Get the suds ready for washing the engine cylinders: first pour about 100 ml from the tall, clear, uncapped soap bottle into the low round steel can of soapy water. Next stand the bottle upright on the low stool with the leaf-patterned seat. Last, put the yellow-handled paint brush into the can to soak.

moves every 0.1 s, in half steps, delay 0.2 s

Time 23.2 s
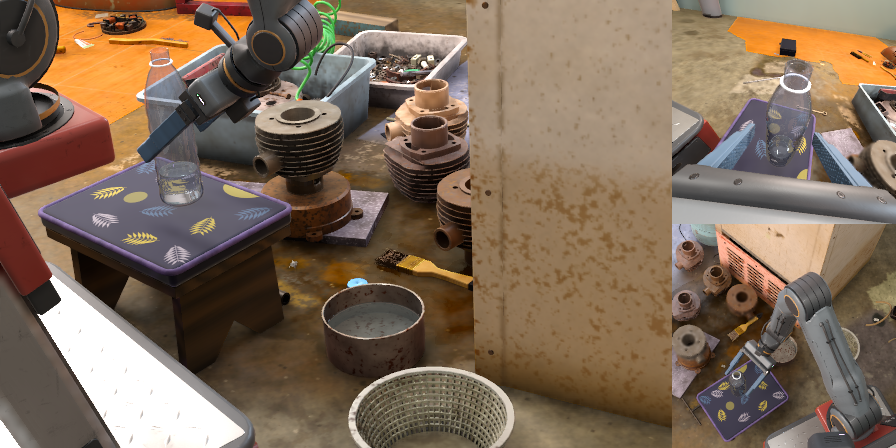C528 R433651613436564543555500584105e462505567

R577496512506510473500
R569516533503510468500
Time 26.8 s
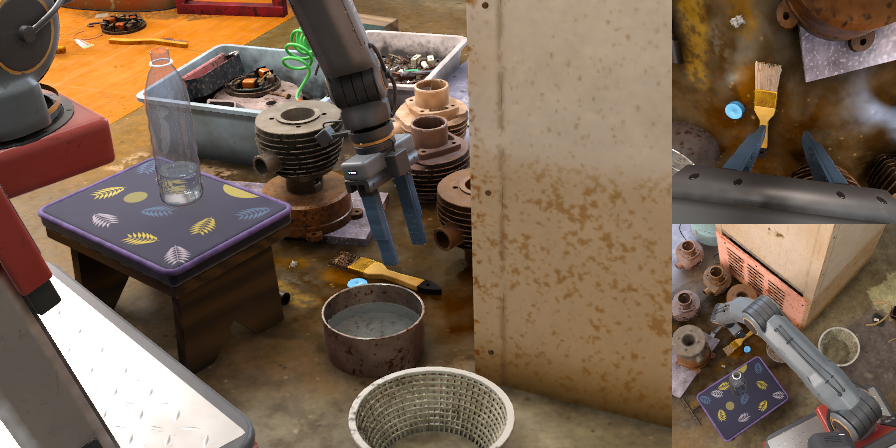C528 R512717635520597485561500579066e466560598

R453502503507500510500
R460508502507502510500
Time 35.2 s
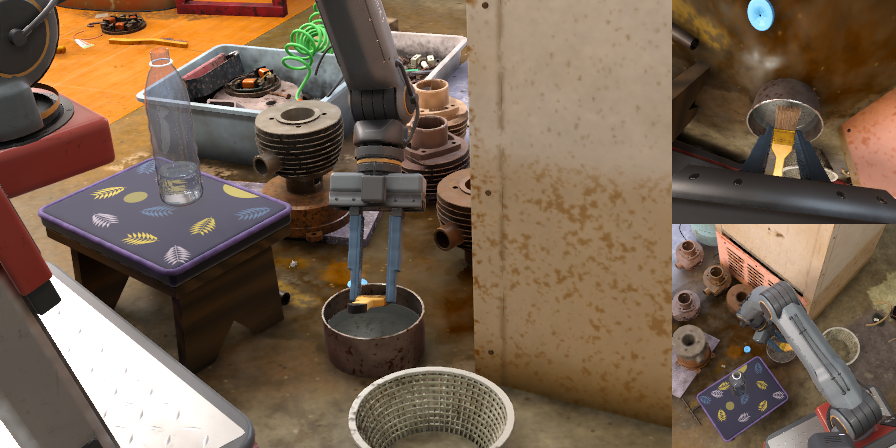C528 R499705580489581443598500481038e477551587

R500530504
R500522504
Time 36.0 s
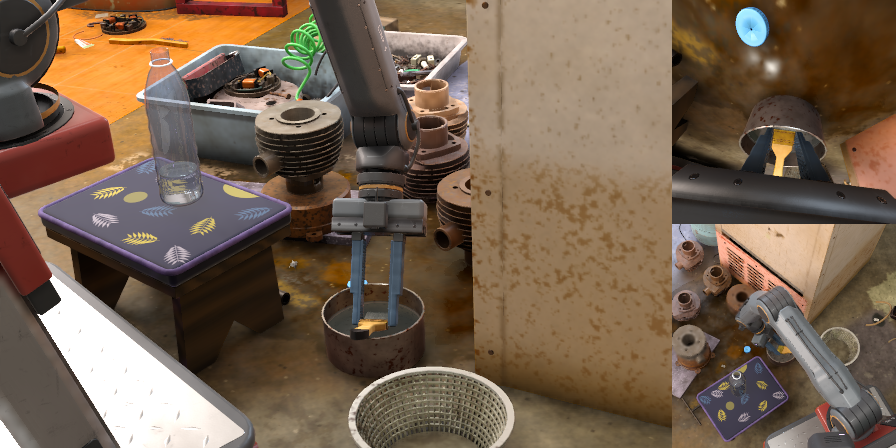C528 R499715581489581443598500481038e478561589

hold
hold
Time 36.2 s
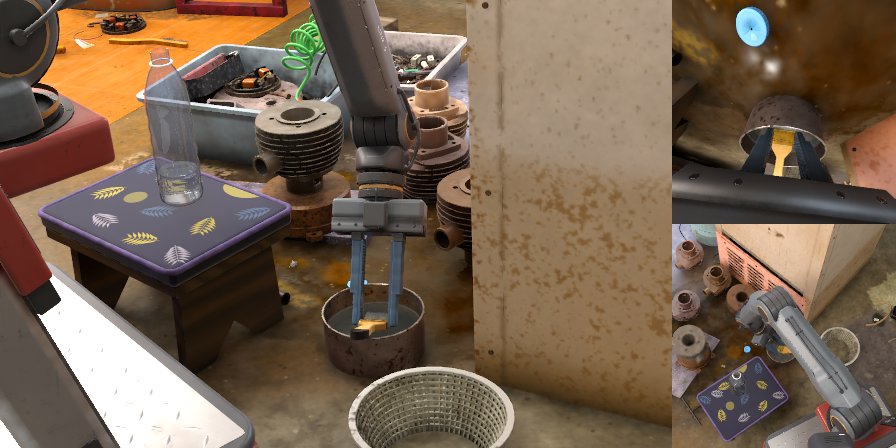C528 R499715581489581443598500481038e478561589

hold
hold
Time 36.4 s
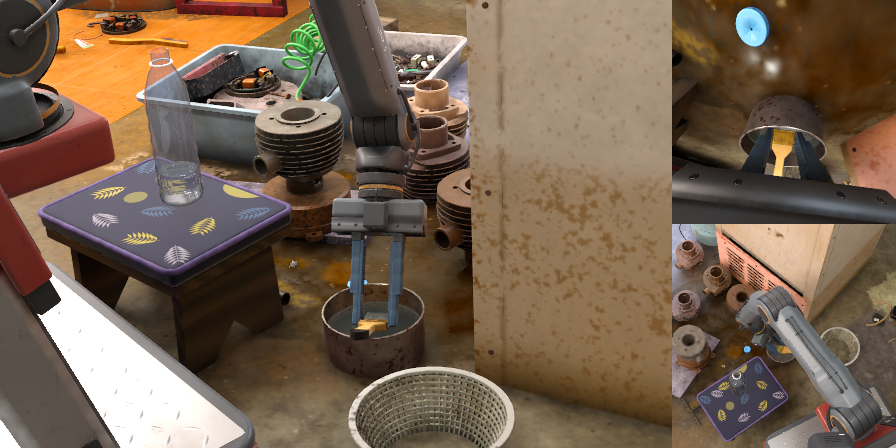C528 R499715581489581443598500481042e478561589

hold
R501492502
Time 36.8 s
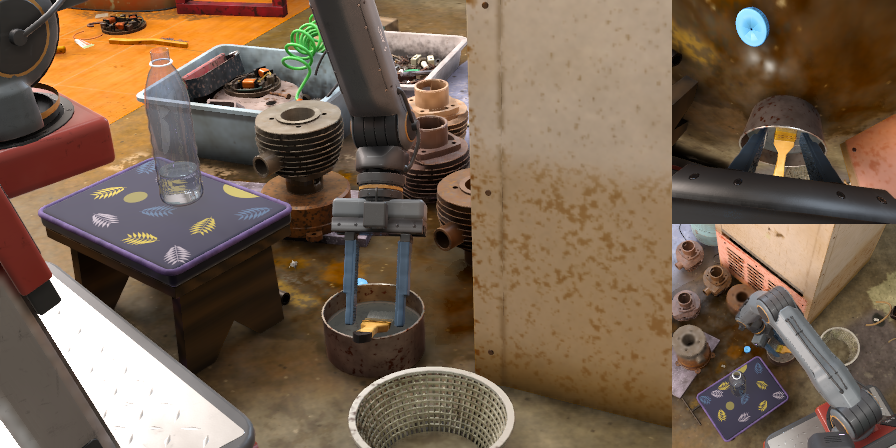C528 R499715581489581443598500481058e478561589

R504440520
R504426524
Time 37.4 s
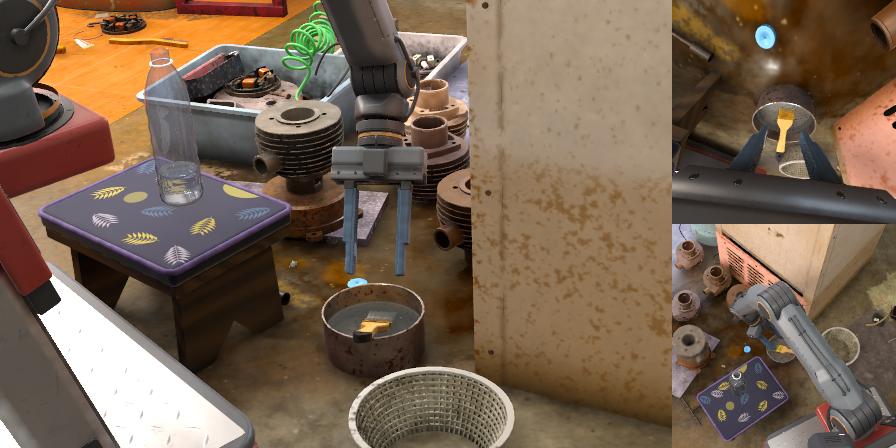C528 R500695588489582443598500482058e475547588

R501460513
R501478508
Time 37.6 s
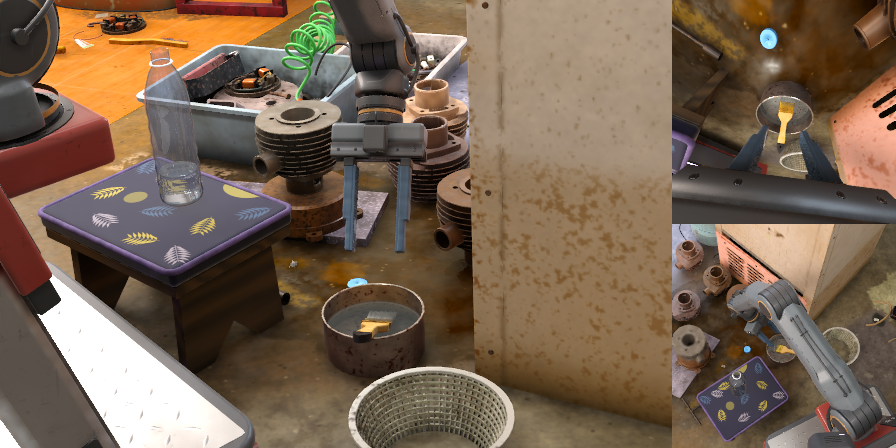C528 R501688590489582443598500481058e473542587

R501492502
hold
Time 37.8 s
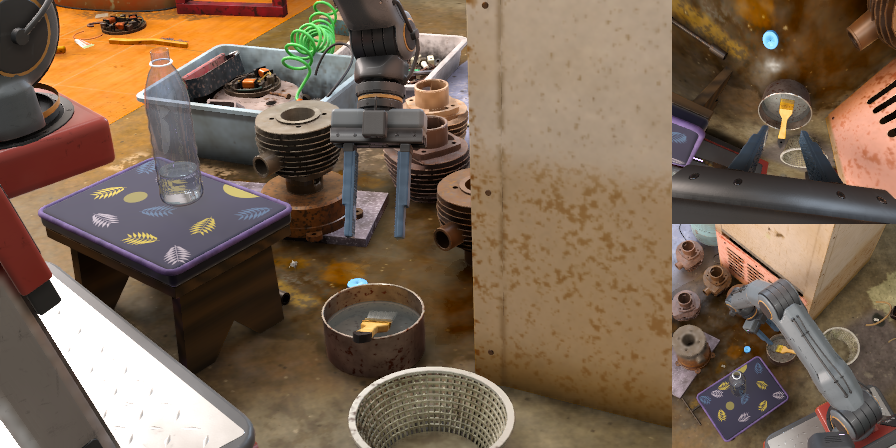C528 R501684591489582443598500481058e472539587

hold
hold
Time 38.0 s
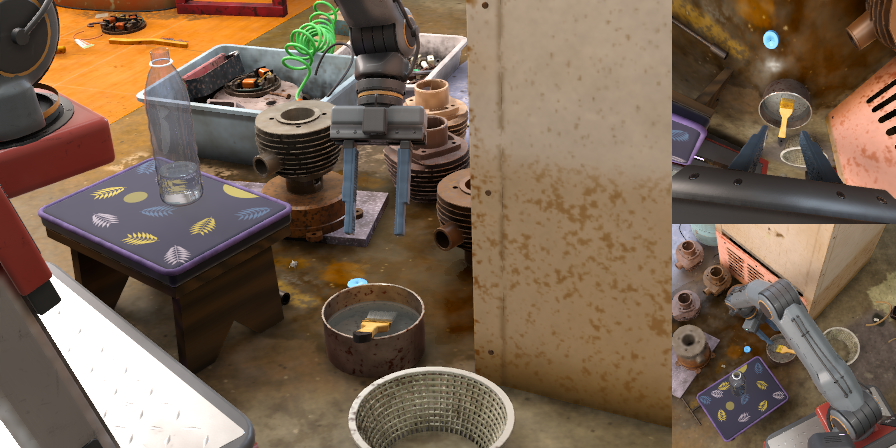C528 R501684591489581443598500481058e472538587

hold
hold
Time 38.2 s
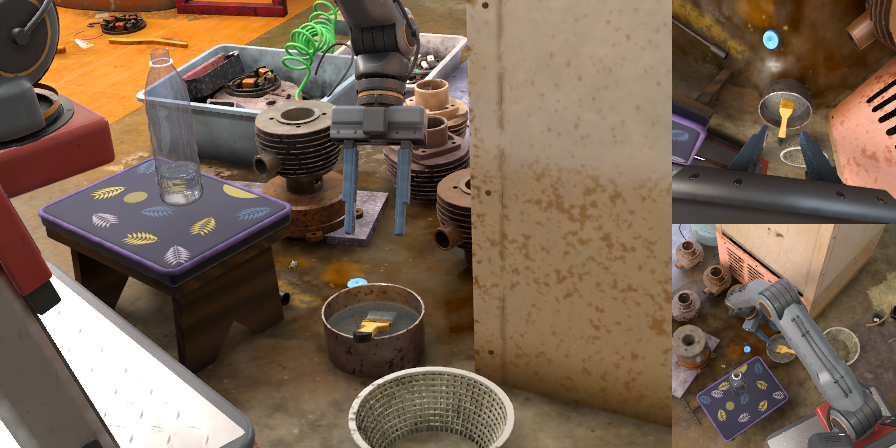C528 R501684591489581443598500481058e472538587

hold
hold
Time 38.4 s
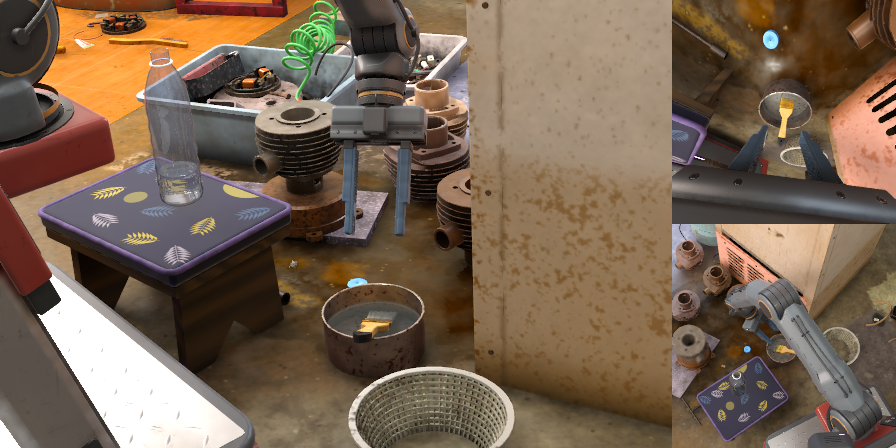C528 R501684591489581443598500481058e472538587

hold
hold
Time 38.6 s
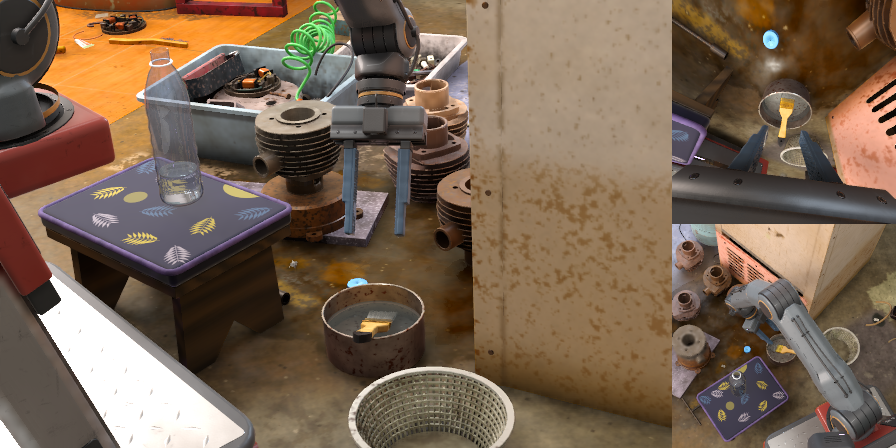C528 R501684591489581443598500481058e472538587

hold
hold
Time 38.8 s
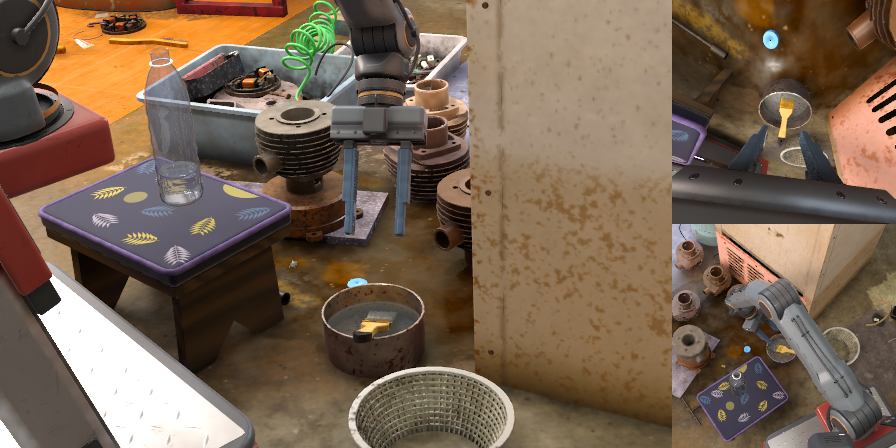C528 R501684591489581443598500481058e472538587

hold
hold
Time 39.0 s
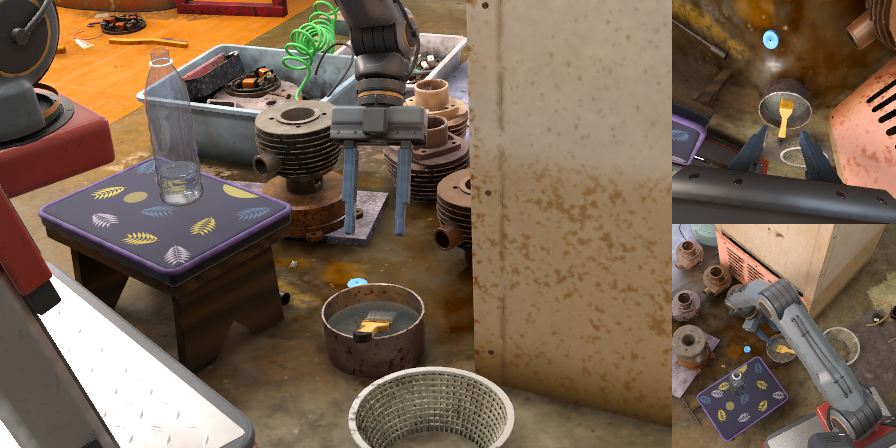C528 R501684591489581443598500481058e472538587

hold
hold
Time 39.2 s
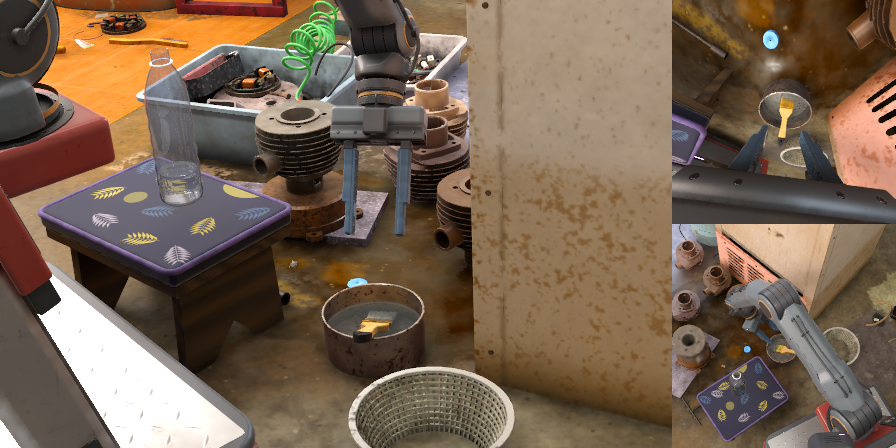C528 R501684591489581443598500481058e472538587

done
